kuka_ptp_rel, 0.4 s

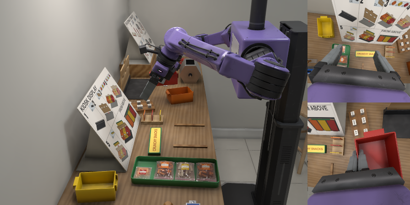R joints 56 51 119 134 16 110 22, 454 -124 159, 47 12 -88, 25 -97 0, 7. L joints 154 79 43 131 62 88 19, 469 289 284, 50 -4 -86, -9 -100 0, 94. Torso joints 725. Base. Camera 335 1304 725, 10 -90 -43, -99 -10 -3

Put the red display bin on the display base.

R: PTP_REL {A1 -1.21, A2 11.83, A3 3.33, A4 -6.54, A5 12.55, A6 -13.04, A7 -3.77}
R: GRIP(0.0)
